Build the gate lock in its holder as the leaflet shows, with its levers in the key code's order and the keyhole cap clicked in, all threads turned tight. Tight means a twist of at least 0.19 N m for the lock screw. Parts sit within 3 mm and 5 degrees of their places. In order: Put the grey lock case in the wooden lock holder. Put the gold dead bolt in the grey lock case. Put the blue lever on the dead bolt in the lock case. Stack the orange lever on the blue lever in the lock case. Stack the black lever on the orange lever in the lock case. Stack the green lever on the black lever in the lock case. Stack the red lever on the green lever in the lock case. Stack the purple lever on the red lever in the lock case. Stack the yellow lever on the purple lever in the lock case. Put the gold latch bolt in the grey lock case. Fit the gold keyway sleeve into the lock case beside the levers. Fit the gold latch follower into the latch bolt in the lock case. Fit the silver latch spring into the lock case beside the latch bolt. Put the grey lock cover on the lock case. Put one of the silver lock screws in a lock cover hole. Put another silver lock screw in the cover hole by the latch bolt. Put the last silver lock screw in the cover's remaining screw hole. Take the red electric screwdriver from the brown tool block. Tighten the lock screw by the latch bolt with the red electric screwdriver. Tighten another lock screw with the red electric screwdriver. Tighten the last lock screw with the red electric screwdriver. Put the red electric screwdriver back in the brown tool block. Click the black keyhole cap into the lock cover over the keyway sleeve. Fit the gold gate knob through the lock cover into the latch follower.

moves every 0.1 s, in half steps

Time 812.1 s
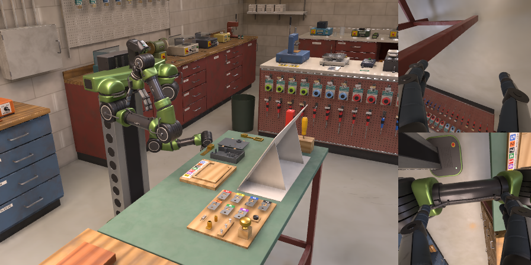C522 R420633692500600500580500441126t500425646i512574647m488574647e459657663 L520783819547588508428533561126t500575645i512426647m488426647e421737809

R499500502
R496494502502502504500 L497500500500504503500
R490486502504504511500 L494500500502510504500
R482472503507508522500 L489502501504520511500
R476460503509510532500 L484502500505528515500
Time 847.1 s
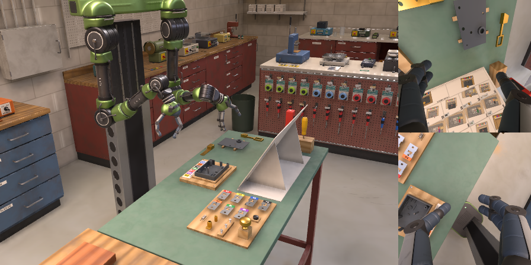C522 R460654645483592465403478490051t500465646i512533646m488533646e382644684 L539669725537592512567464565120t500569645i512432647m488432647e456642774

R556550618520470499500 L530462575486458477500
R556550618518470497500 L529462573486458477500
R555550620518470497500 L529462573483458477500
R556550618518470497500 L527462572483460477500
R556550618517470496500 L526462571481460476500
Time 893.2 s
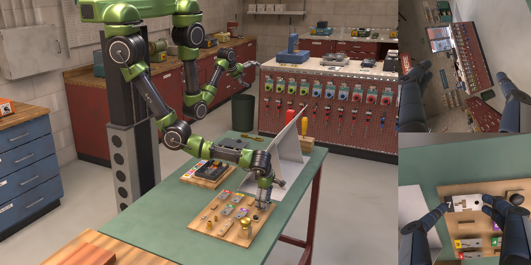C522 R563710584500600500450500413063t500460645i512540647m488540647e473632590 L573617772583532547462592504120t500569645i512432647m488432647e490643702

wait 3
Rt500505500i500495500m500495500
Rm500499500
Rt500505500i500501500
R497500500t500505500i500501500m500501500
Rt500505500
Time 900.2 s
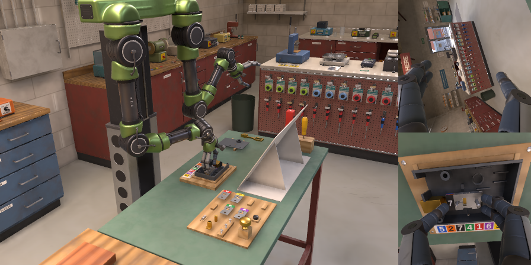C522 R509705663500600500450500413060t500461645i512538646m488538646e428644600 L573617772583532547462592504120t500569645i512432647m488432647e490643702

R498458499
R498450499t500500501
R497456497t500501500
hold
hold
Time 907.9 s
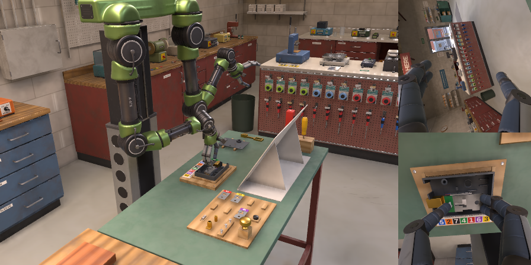C522 R510694659500600499451499413054t500465645i512536647m488536647e427644600 L573617772583532547462592504120t500569645i512432647m488432647e490643702

R490532526
R495524509
R499518502
R497512500
R498508499
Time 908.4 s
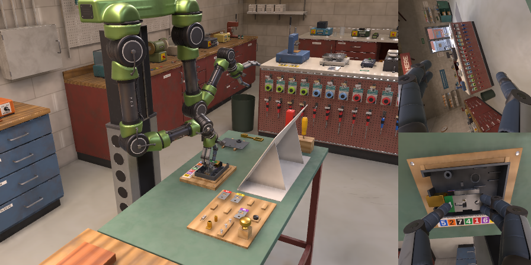C522 R509699663500600500451499413054t500465645i512536647m488536647e428644600 L573617772583532547462592504120t500569645i512432647m488432647e490643702

hold
hold
hold
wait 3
R497498500
R496500502500502497500
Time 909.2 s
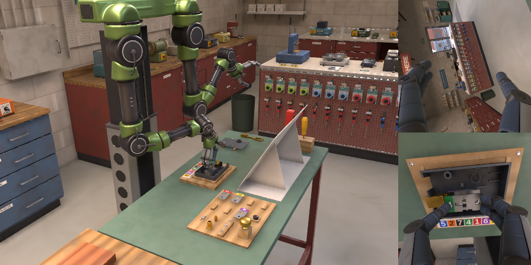C522 R509700663500600500451500413054t500465645i512536647m488536647e428644600 L573617772583532547462592504120t500569645i512432647m488432647e490643702

R496502502
R496508499
R497516497500500500500
R498522499
R498524499
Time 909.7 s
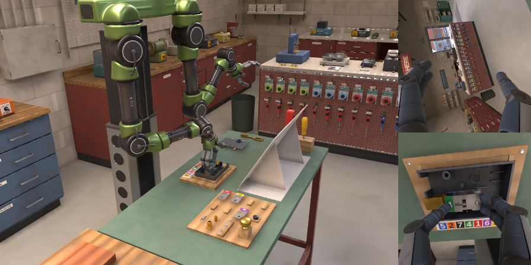C522 R508703663500600500450500413054t500465645i512536647m488536647e428644600 L573617772583532547462592504120t500569645i512432647m488432647e490643702

R498524499
R498518499
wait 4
Rt500514497i500488498m500488498
Rt500507499i500494499m500494499
Rt500499500i500499500m500499500
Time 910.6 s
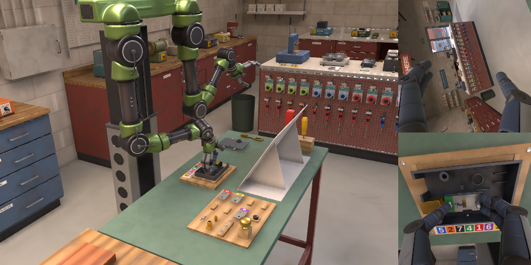C522 R509706663500600500450500413054t500465645i512536647m488536647e428644600 L573617772583532547462592504120t500569645i512432647m488432647e490643702

Rt500496500i500502500m500502500
Rt500495500
hold
Rt500498500
hold
R497490500
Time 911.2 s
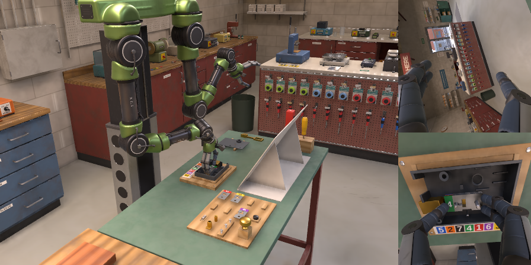C522 R509706663500600500450500413059t500462645i512538647m488538647e428644600 L573617772583532547462592504120t500569645i512432647m488432647e490643702

R497472500
R497458500
R497450500
R497456497
hold
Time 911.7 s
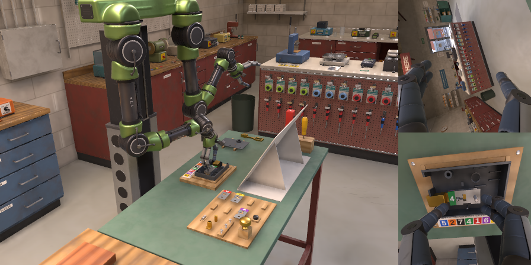C522 R508698663500600500450500413060t500461645i512538647m488538647e428644600 L573617772583532547462592504120t500569645i512432647m488432647e490643702

hold
hold
hold
R503496484t500499500i500502500m500502500
R508492464
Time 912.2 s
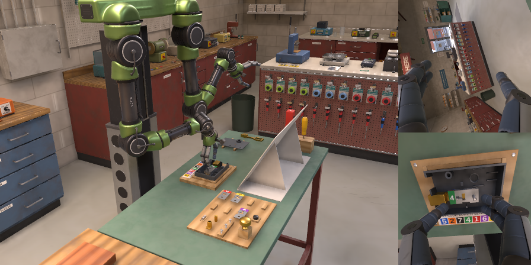C522 R509697663500600500450500413060t500461645i512538647m488538647e427644600 L573617772583532547462592504120t500569645i512432647m488432647e490643702

R516486434499500502500
R522484411
R530484390499502502500
R532490379
R533502372
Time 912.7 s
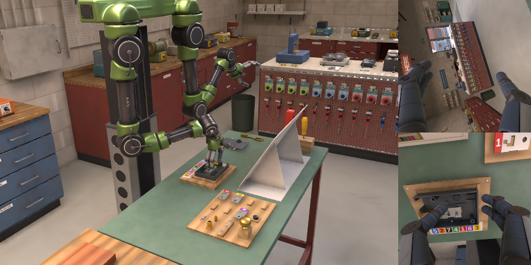C522 R515694642499600500449499414062t500460645i512539647m488539647e425644599 L573617772583532547462592504120t500569645i512432647m488432647e490643702

R531512370
R528518371500500497500
R527518369
R524514372
R521510382500498500500
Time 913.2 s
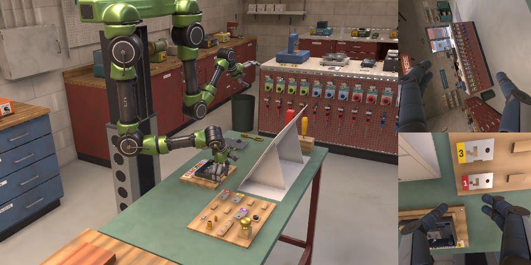C522 R521698616500600500449500414062t500460645i512539647m488539647e425644601 L573617772583532547462592504120t500569645i512432647m488432647e490643702

R513518413
R508528446
R503530476
R499524492
R497516497
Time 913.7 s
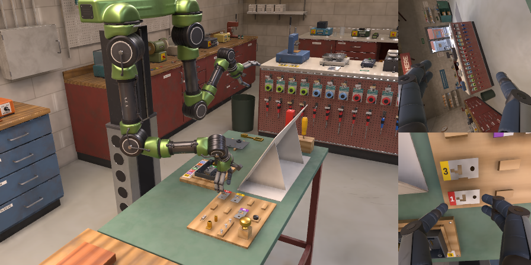C522 R523702607500600500450500413062t500460645i512539647m488539647e428644601 L573617772583532547462592504120t500569645i512432647m488432647e490643702

R497510500
R497506500
hold
hold
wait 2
R497512500
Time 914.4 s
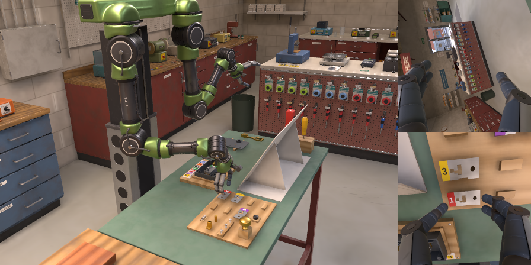C522 R523704607500600500450500413062t500460645i512539647m488539647e428644601 L573617772583532547462592504120t500569645i512432647m488432647e490643702

R497524500
R497534500
R497534500
R497524500
hold
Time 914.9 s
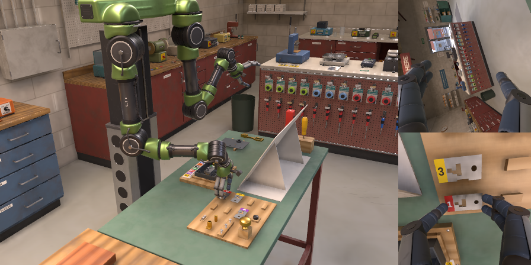C522 R522709607500600500450500413062t500460645i512539647m488539647e428644601 L573617772583532547462592504120t500569645i512432647m488432647e490643702

hold
hold
R497500500t500504500i500496500m500496500
Rt500505500i500495500m500495500
hold
Rt500505500i500495500m500495500
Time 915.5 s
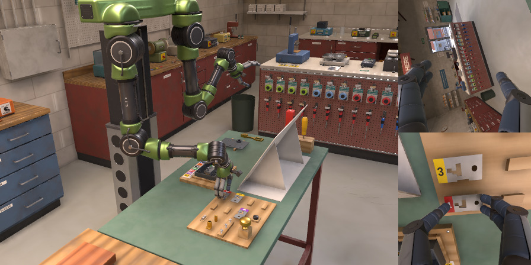C522 R522710607500600500450500413054t500465645i512536647m488536647e428644601 L573617772583532547462592504120t500569645i512432647m488432647e490643702

Rt500505500i500495500m500495500
Rt500501500i500495500m500499500
Rt500505499i500496499m500496499
Rt500511498i500491499m500491499
Rt500517496i500487498m500487498
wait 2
R497486500
R497470503
R497452519501502498500
R494444540501502496500
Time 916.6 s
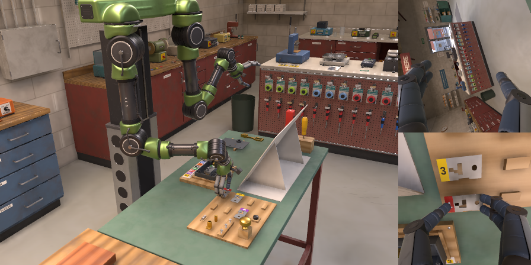C522 R522707608500600500450500413054t500465645i512536647m488536647e428644601 L573617772583532547462592504120t500569645i512432647m488432647e490643702

R489442570502504494500
R484444595502504494500
R476452612
R470462620500500497500
R463474624
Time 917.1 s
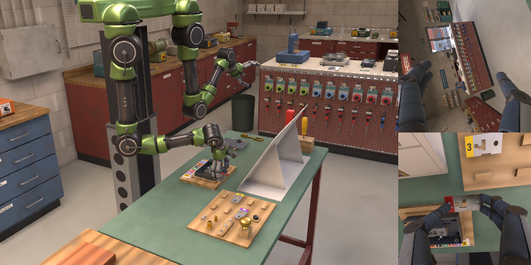C522 R519696626503600500448502415054t500465645i512536647m488536647e423643600 L573617772583532547462592504120t500569645i512432647m488432647e490643702

R461482626499498502500
R459490626499498504500
R459496626499498504500
R461500623500498503500
R466504614503498503500
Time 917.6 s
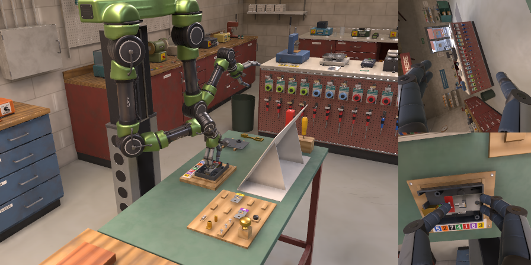C522 R512694652501600498449499414054t500465645i512536647m488536647e425644599 L573617772583532547462592504120t500569645i512432647m488432647e490643702

R476518582
R485528548
R491530519
R495522506
R497514500
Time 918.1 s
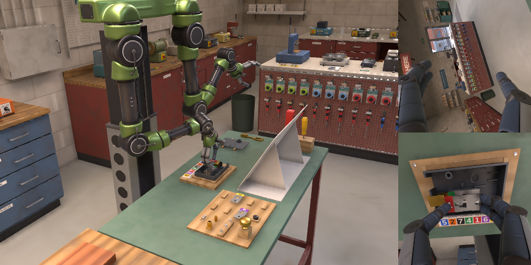C522 R509698663500600500450500414054t500465645i512536647m488536647e428644600 L573617772583532547462592504120t500569645i512432647m488432647e490643702

R498510499
R498508499
hold
hold
hold
hold
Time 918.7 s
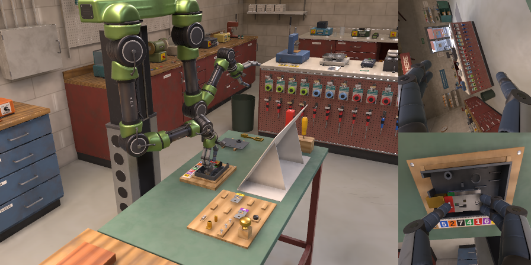C522 R509700663500600500450500414054t500465645i512536647m488536647e428644600 L573617772583532547462592504120t500569645i512432647m488432647e490643702

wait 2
R496498499
hold
R496502499
R497508497
R497514497
R498520499
R498524499
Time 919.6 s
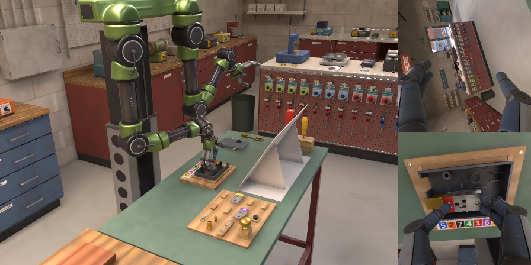C522 R509702663500600500450500414054t500465645i512536647m488536647e428644600 L573617772583532547462592504120t500569645i512432647m488432647e490643702

R498524499
hold
R497508500
hold
hold
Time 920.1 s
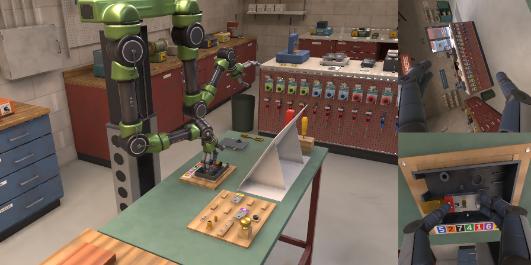C522 R509705663500600500450500414054t500465645i512536647m488536647e428644600 L573617772583532547462592504120t500569645i512432647m488432647e490643702

hold
Rt500514497i500488498m500488498
Rt500507499i500494499m500494499
Rt500499500i500500499m500500499
Rt500496501i500502500m500502500
Rt500495501
Rt500496500
hold
